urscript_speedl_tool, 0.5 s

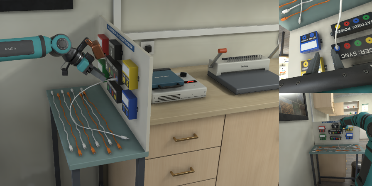R -142 553 1434, 75 64 18, -23 -1 97, 33. Base. Camera 797, 1 40 92, 100 -3 0

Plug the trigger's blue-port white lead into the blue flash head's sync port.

speedl(in_tool([0.138, -0.131, 0.121, 0.26, 0.01, 0.21]), a=5)
rq_move(178)
set_base([0.000, 0.000, 0.000])
